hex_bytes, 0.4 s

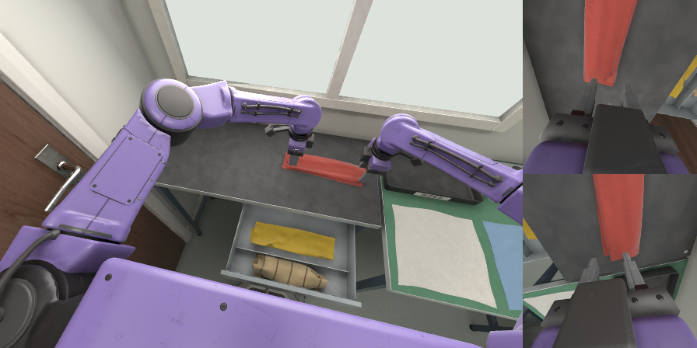R 340 602 381, 1 100 7, 22 -7 97, 45. L 114 601 448, 2 100 7, -22 7 -97, 46. Base. Head 12 58. Camera 1478, 0 85 53, 100 0 0

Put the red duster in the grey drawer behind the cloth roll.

7EE7EF96B8008008008D78218099778197FC81B91C800800800800800
